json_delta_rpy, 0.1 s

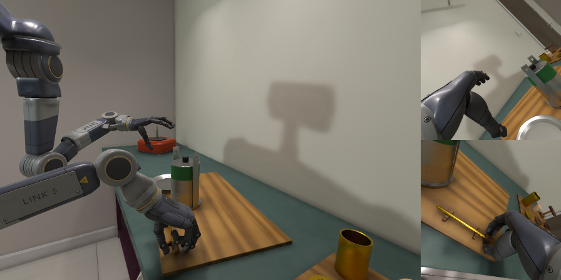R 456 -90 32, 0 0 -100, 99 10 0, 27, tips 15 26 125, 24 68 126, 6 68 125, -10 40 66, -21 39 60. L 429 336 213, 70 -23 -68, -60 33 -73, 96, tips 15 18 119, 21 -112 120, 4 -113 122, -13 -113 118, -28 -110 98. Base. Camera 427 -509 360, 24 95 -18, 97 -24 2

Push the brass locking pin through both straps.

{"right": {"position": {"x": -0.1, "y": 0.0, "z": -0.6}}}
